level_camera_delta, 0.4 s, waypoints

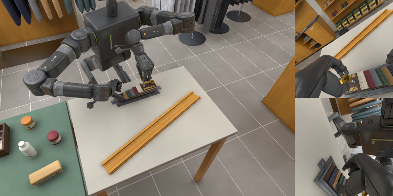R -149 817 725, 57 79 24, -40 0 92, 25, tips 15 19 125, 16 74 125, 7 44 74, -10 40 66, -21 39 59. L -22 753 779, 0 100 0, -60 0 80, 17, tips 15 -28 124, 24 -61 125, 5 -60 125, -10 -43 56, -22 -42 51. Base. Camera 872, 0 76 65, 100 0 0

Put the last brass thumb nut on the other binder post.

R500507501500500500488t500510499i499491499m500500500l500500499 L501527500500500500485t502480494i498510497m500509496r500500500l501501501 B500500500
